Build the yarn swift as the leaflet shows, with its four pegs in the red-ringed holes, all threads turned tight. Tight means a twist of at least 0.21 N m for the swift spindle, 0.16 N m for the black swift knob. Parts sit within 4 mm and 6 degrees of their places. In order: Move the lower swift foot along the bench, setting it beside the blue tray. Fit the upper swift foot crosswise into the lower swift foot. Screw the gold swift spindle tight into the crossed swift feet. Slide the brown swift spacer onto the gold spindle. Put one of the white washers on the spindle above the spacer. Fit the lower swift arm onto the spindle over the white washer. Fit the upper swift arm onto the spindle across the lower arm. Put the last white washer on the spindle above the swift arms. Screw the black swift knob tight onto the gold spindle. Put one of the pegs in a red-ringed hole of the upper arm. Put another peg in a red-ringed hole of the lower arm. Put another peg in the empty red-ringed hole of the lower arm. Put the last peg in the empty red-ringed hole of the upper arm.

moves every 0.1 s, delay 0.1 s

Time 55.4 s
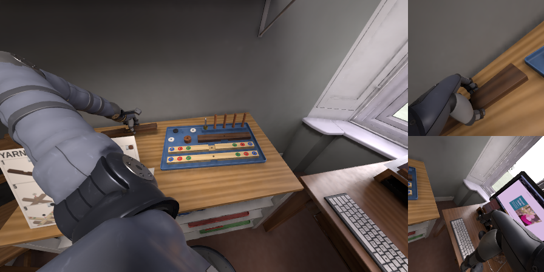C544 R613564267500600500567500574096t515488623i521606624m504606625r487607622l472604602e623546179 L401636400499600500515500401038t515479624i524426625m506426626r490458556l478459551e402532319 E546544

L534491484500502500500
L540491482500502500500
L544491482500502501500
L544491481500503501500
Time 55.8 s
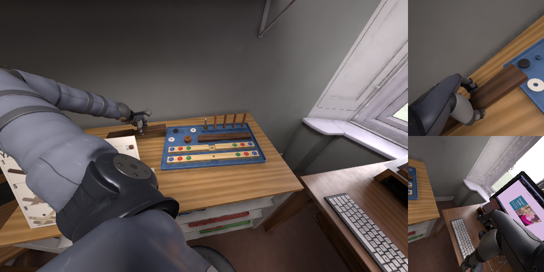C544 R613564267500600500567500574096t515488623i521606624m504606625r487607622l472604602e624546179 L417633393499600500513500401038t515479624i524426625m506426626r490458556l478459551e398532312 E546544

L543492481
L544493482499502500500
L545494484
L546494485500500501500
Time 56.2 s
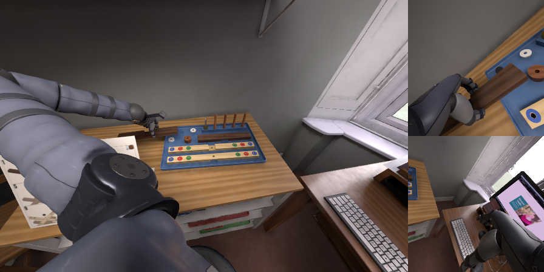C544 R613564267500600500567500574096t515488623i521606624m504606625r487607622l472604602e624546179 L436629385498600500509500400038t515479624i524426625m506426626r490458556l478459551e397533311 E546544

L546494487500498501500
L547495489500497501500
L547496491499496500500
L547497494499495500500
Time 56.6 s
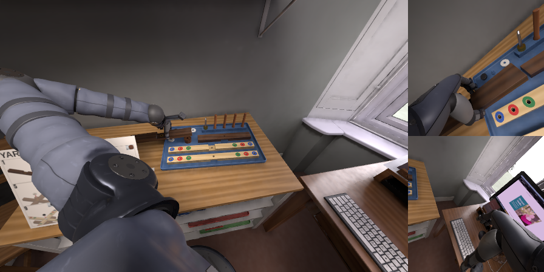C544 R613564267500600500567500574096t515488623i521606624m504606625r487607622l472604602e624546179 L456627380497600500513501401038t515479624i524426625m506426626r490458556l478459551e398539317 E546544

L548498497500493501500
L548499499500491501500
L548500503500490501500
L547501506500488501500
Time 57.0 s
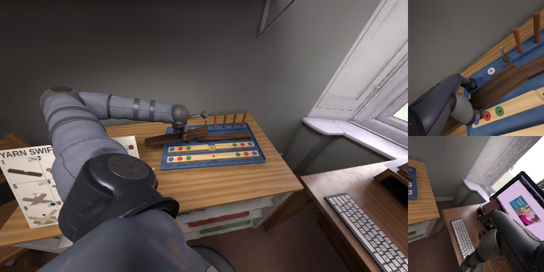C544 R613564267500600500567500574096t515488623i521606624m504606625r487607622l472604602e624546179 L477626379497600500524500403038t515479624i524426625m506426626r490458556l478459551e407555331 E546544

L546503509500486501500e550545532
L546504512499485502500t502464487m500519492r500499499e554538528
L545503514500484502500
L544505514500484501500
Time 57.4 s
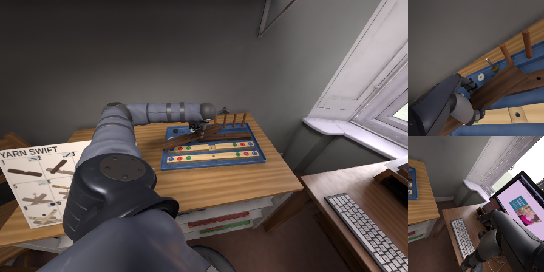C544 R613564267500600500567500574096t515488623i521606624m504606625r487607622l472604602e624546179 L497628383496600498544500410038t515479624i524426625m506426626r490458556l478459551e427575345 E546544

L544506512500485501500
L547508508499488501500
L493498502500500500500
hold
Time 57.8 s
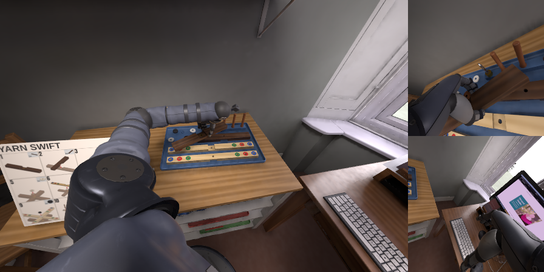C544 R612564267500600500567500574096t515488623i521606624m504606625r487607622l472604602e623546179 L504629387495600498554501416038t514479624i524427625m507426625r490457556l478459551e441582350 E546544

R499499502
L501502500
R500499502
L499500501t504464487i497519495
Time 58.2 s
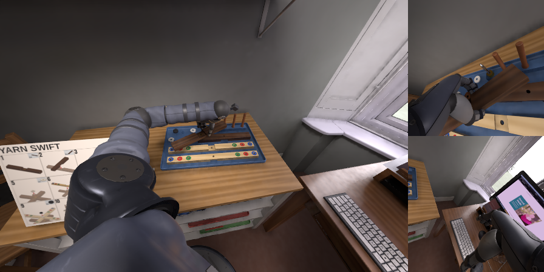C544 R612564267500600500567500574096t515488623i521606624m504606625r487607622l472604602e623546179 L504628387495600498554501416038t514479624i524427625m507426625r490457556l478459551e440581349 E546544

Le500493502
Le500489503
hold
hold
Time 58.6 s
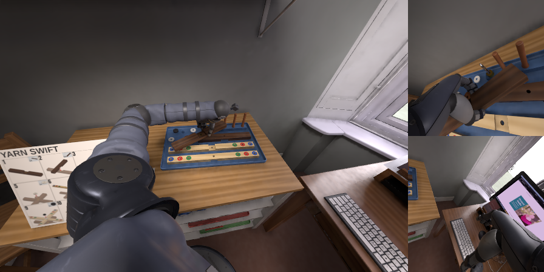C544 R613563267500600500567500574096t515488623i521606624m504606625r487607622l472604602e624546179 L504628387495600498553501415038t515479624i523426625m506426625r490457556l478459551e441579349 E546544

hold
hold
hold
R500499500 L500498500
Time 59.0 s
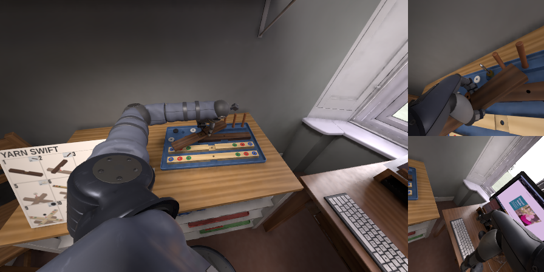C544 R613563267500600500567500574096t515488623i521606624m504606625r487607622l472604602e624546179 L504628387495600498553501416038t515479624i523426625m506426625r490457556l478459551e441578350 E546544

R500492499e500492500 L500491500e500492500
R500483499e500483500 L500482499e500483500
R500478499e500478500 L500477499e500478500
R499479499e500478500 L500478499e500478500
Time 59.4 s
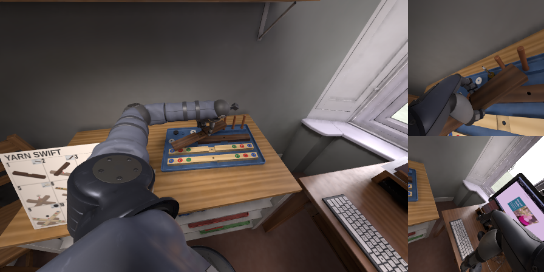C544 R613563267500600500567500574096t515488623i521606624m504606625r487607622l472604602e623547179 L504628387495600498554501416038t515479624i523426625m506426625r490457556l478459551e441579350 E546544

R500483500e500481500 L500482500e500481500
R500490500e500489500 L500490500e500489500
hold
L500499500
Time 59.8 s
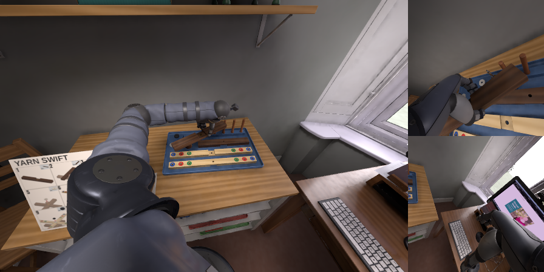C544 R612564267500600500567500574096t515488623i521606624m504606625r487607622l472604602e624546179 L504628387495600498553500416038t515479624i523426625m506426625r490457556l478459551e441578350 E546544

hold
hold
hold
hold
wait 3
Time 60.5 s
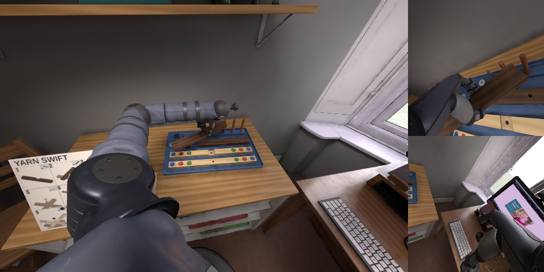C544 R612563267500600500567500574096t515488623i521606624m504606625r487607622l472604602e623546179 L504628387495600498554501416038t515479624i523426625m506426625r490457556l478459551e441578350 E546544

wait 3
L501496499
L504493498500501500500
L511493495500503500500
L518497492500504501500
L526502489500505501500
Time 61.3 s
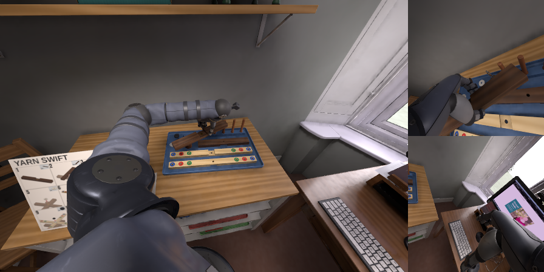C544 R612563267500600500567500574096t515488623i521606624m504606625r487607622l472604602e624546179 L506626386496600498552500415038t515479624i523426625m506426625r490457556l478459551e442578350 E546544

L531507487500506501500
L536511485500507501500
L539514482500507501500
L541514481500506500500e535509501
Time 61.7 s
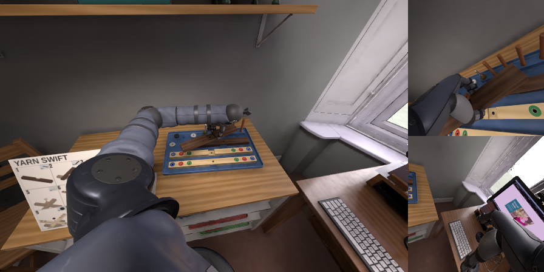C544 R612563267500600500567500574096t515488623i521606624m504606625r487607622l472604602e623546179 L519629381494600498544501410038t515479624i523426625m506426625r490457556l478459551e452583351 E546544

L542513481500505500500
L542512480500504501500
L541512479
L541512480500501500500
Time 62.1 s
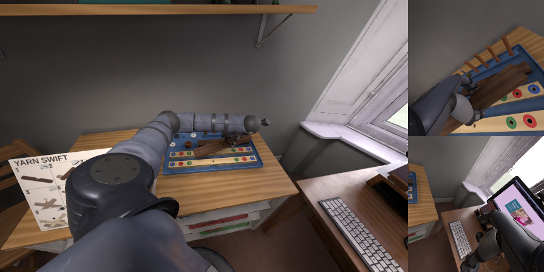C544 R612563267500600500567500574096t515488623i521606624m504606625r487607622l472604602e623546179 L537635372493600499537501407038t515479624i523426625m506426625r490457556l478459551e469587351 E546544

L541512479500501500500
L541511479500502501500
L541510479500504501500e540503486
L541510479500505500500e538501485
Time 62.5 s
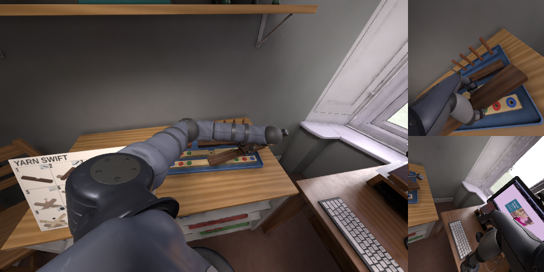C544 R612563267500600500567500574096t515488623i521606624m504606625r487607622l472604602e623546179 L555641363492600499535502406038t515479624i523426625m506426625r490457556l478459551e487592346 E546544

L541510479500506500500e536502483
L541509478500508500500e535502481
R500500500 L541509478500509500500e534500480
L541509478500510500500
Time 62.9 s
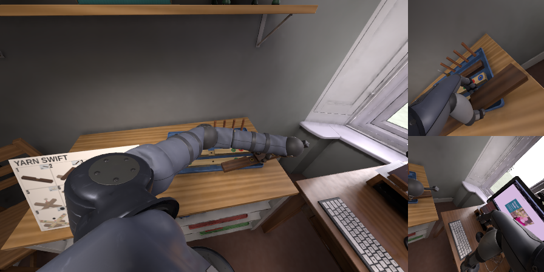C544 R612564267500600500567500574096t515488623i521606624m504606625r487607622l472604602e623546179 L572646354491600499526502404038t515479624i523426625m506426625r490457556l478459551e503593338 E546544

L540510479500511500500
L536510481500511500500
L531511483501509500500
L524511487501507500500
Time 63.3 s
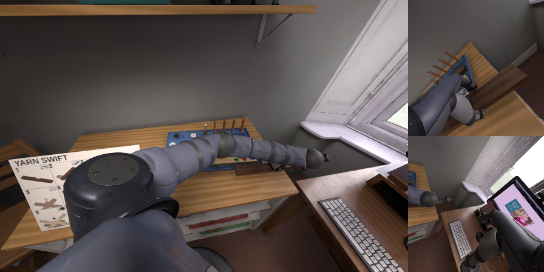C544 R612564267500600500567500574096t515488623i521606624m504606625r487607622l472604602e623546179 L589650346491600500511501401038t515479624i523426625m506426625r490457556l478459551e516593328 E546544

L518511490500505500500
L510509494500503500500
L505507497500502500500
hold
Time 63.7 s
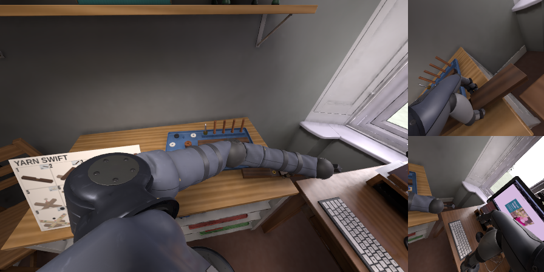C544 R612564267500600500567500574096t515488623i521606624m504606625r487607622l472604602e623546179 L598655341491600502503502400038t515479624i523426625m506426625r490457556l478459551e523594321 E546544

hold
L499499500
hold
hold
L500499500
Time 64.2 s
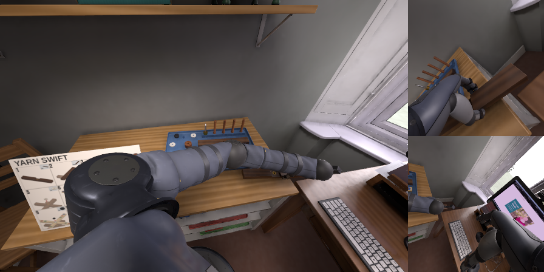C544 R613564267500600500567500574096t515488623i521606624m504606625r487607622l472604602e623546179 L598656341491600502502502400038t515479624i523426625m506426625r490457556l478459551e523594320 E546544

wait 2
L500501500
L500502500
L499504500
L499505500
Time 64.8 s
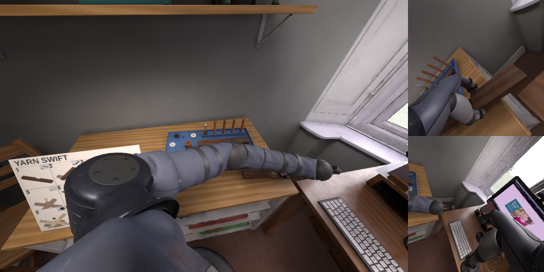C544 R613564267500600500567500574096t515488623i521606624m504606625r487607622l472604602e623546179 L598657341491600502503502400038t515479624i523426625m506426625r490457556l478459551e523594320 E546544

L500505500499500499500
L500505500
L500504500
L500503500
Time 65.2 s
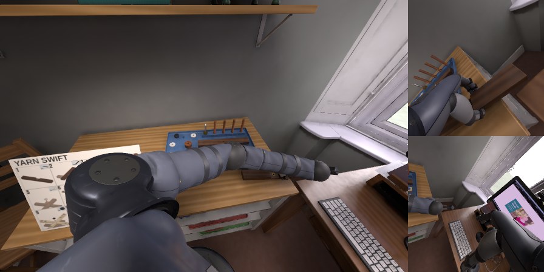C544 R613564267500600500567500574096t515488623i521606624m504606625r487607622l472604602e623546179 L598660341492600501502501400038t515479624i523426625m506426625r490457556l478459551e523596319 E546544

hold
Li499519496m499519492
hold
hold
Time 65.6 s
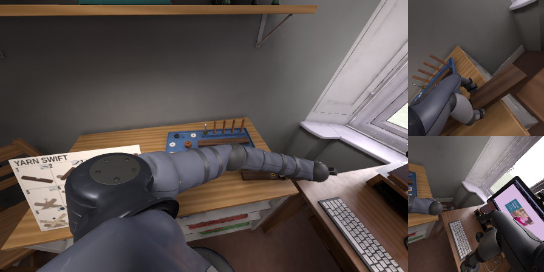C544 R613564267500600500567500574096t515488623i521606624m504606625r487607622l472604602e623546179 L598661341492600501503501400038t515479624i523426625m506426625r490457556l478459551e523596319 E546544

hold
L499500500t501481496i499509499m500510497
Lt501500500i499500500m500501500
Lt500502500i500499500m500499500
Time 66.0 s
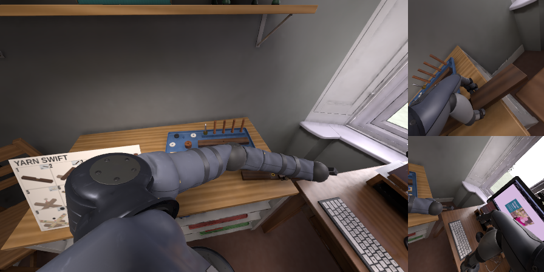C544 R613564267500600500567500574096t515488623i521606624m504606625r487607622l472604602e623546179 L598661341492600501502501400039t515479625i524426626m506426626r490457556l478459551e523596319 E546544

Lt500502500i500498500m500498500
Lt500503500i500496500m500496500
Lt500508500i500492500m500492500r500501502l500501501
Lt500507500i500494500m500494500r500502506l500502505
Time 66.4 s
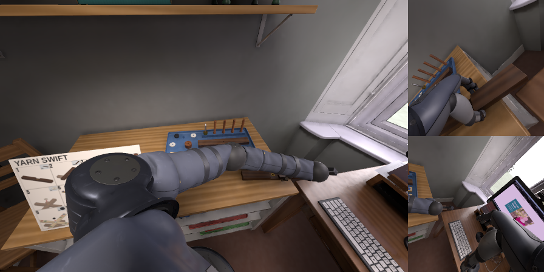C544 R613564267500600500567500574096t515488623i521606624m504606625r487607622l472604602e623546179 L598661341492600501502501400046t515483625i524422626m506422626r490457556l478459551e523596319 E546544

Lt500504499i500498499m500498499r500501504
Lt500500499r500501503
Lt500499500r500501505l501500502
hold
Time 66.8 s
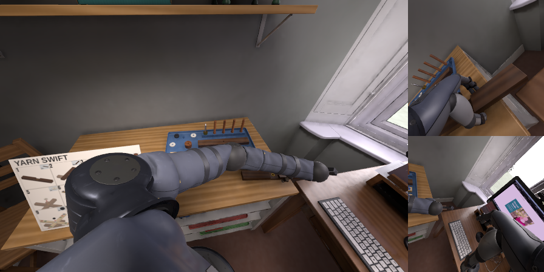C544 R613564267500600500567500574096t515488623i521606624m504606625r487607622l472604602e623546179 L598661341492600501503501400054t515488624i524419625m506419625r490459561l478461556e523596319 E546544

Lr500500504l500500502
Ll500500502
hold
Ll500500502
Rm500499500
Ri498500500m500485500r500492501l500499501
